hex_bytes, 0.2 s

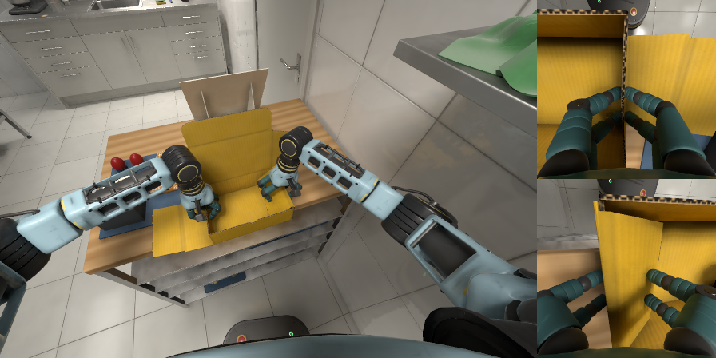R 27 569 378, -19 98 -6, -92 -20 -32, 48, tips 18 -32 118, 19 31 118, -19 31 118, -19 -32 118. L -192 561 307, 0 100 1, -94 0 -33, 0, tips 19 3 130, 19 -11 130, -19 -11 129, -19 3 127. Base. Head -6 52. Camera 1511, 0 79 61, 100 0 0

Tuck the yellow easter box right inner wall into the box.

8087D38558E5809803A41800800800800800800800800800800800800800800800800800800FFF800800800800800800800800800800800800800800800800800
